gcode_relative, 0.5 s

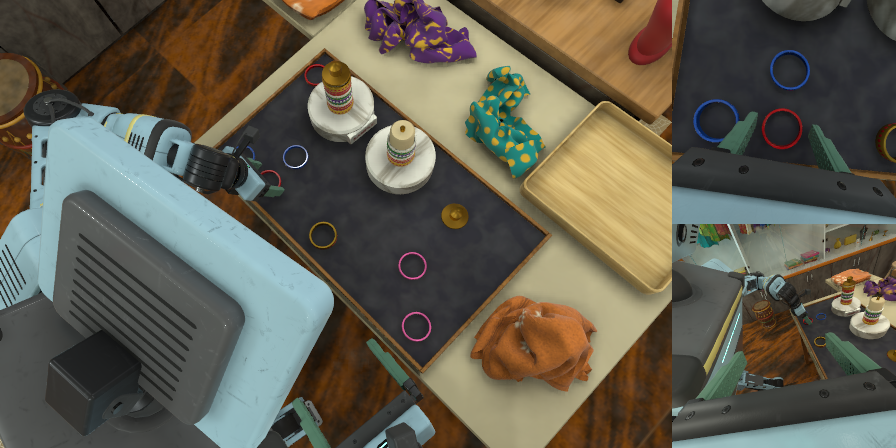R 304 -127 356, -3 92 -40, 100 2 -3, 110. L 402 319 33, 41 3 -91, 6 -100 0, 72. Base. Camera 353 -151 1004, 11 29 -95, 80 -59 -9

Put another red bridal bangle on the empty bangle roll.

T2 G91 G1 X0.0 Y0.0 Z-8.1
